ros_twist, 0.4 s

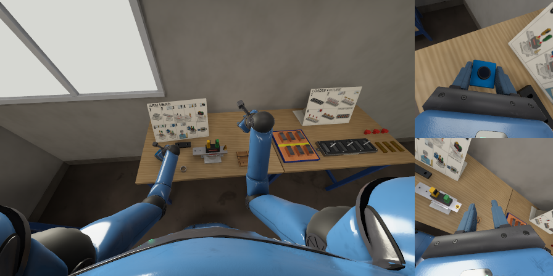R 579 -217 388, 71 -1 -71, 50 -71 50, 35. L 617 289 67, 40 58 -71, 82 -57 0, 52. Base. Camera 104 -5 893, 60 -4 -80, -7 -100 0

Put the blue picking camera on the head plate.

right_twist: {linear: {x: 0.000, y: 0.000, z: 0.000}, angular: {x: 0.00, y: 0.00, z: 0.00}}
right_gripper: {position: 0.035}
left_twist: {linear: {x: 0.000, y: -0.004, z: 0.131}, angular: {x: 0.00, y: 0.00, z: 0.00}}
left_gripper: {position: 0.038}
cmd_vel: {linear: {x: 0.000, y: 0.000}, angular: {z: 0.000}}
